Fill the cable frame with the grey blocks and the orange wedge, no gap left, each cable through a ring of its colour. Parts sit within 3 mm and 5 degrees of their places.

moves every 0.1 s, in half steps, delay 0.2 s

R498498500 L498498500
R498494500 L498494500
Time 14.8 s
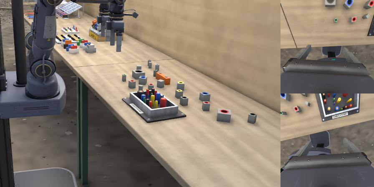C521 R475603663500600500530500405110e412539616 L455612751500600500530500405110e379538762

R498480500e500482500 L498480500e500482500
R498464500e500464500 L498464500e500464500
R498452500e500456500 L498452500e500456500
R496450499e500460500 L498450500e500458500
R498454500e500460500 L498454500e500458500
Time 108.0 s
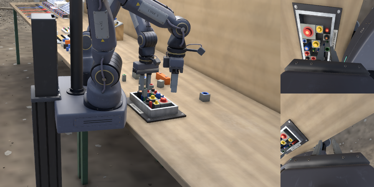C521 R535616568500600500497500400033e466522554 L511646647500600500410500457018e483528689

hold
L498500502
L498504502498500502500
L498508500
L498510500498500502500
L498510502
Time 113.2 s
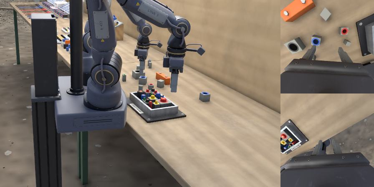C521 R535616568500600500497500400033e466522554 L508650731500600499494499400077e462529717

L494504603502462500500
L495510591502466500500
L496518575502472500500
L496526554502482500500
L497528536
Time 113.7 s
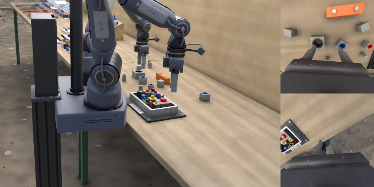C521 R535616568500600500497500400033e466522554 L507651759500600499529499404077e466535725

L499522516
L499514504500500498500
hold
L498500498
hold
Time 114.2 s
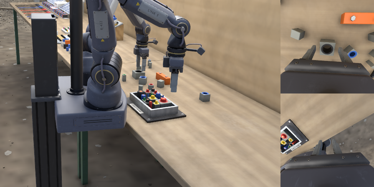C521 R535616568500600500497500400033e466522554 L507658768500600500537500407077e470541730

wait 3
L498498498
hold
L498498498
hold
hold
L498518498
L496534497500500500476
L496526499
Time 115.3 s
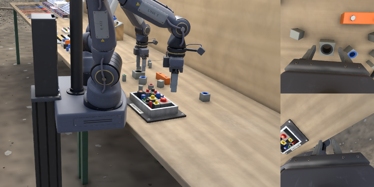C521 R535616568500600500497500400033e466522554 L507658767500600500537500407077e470541730

L498508500
hold
L498498498500500500474
hold
L498496500500500500490
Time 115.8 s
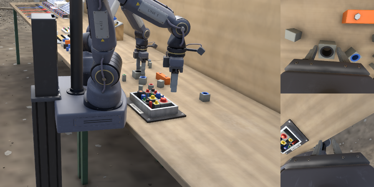C521 R535616568500600500497500400033e466522554 L506663767500600500537500407059e472543732

L498484500502500500490
L498466498
L499446496500504500500
L500430492500510500500
L499430473500520500500
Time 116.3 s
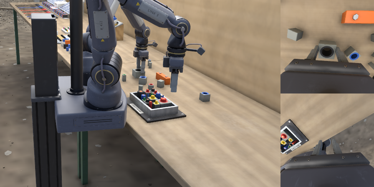C521 R535616568500600500497500400033e466522554 L506660767500600500537501407058e471541730

L499438451500530500500
L499456431500536500500
L499474420500536502500
L500488416498536502500
L500496414498534500500
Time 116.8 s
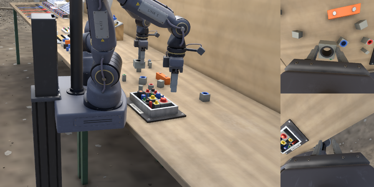C521 R535616568500600500497500400033e466522554 L507644757500600501516501401058e461532721

L500498414500534500500
L499498412500536500500
L499498412498536500500
L500498414498534500500
L501498413500536500500
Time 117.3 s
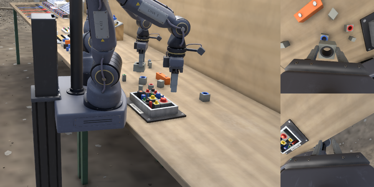C521 R535616568500600500497500400033e466522554 L507642732500600500479500402058e456527714

L498498414500536500500
L498498414500536500500
L500498414498534500500
L501500413498534500500
L499500412500536500500
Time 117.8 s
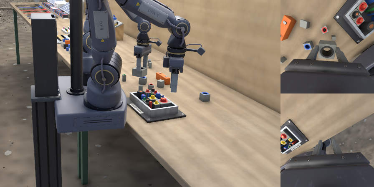C521 R535616568500600500497500400033e466522554 L507642711500600501450500413058e455525711

L499498412500536500500
L498498414498534500500
L500498414498536500500
L500498416500534500500
L499500422500532500500
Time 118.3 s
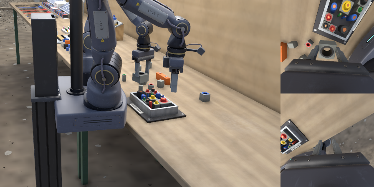C521 R535616568500600500497500400033e466522554 L508642687500600500425500434058e461525708

L499504433498526500500
L498508449498516500500
L497510461
L500510478500502500500
L500510492
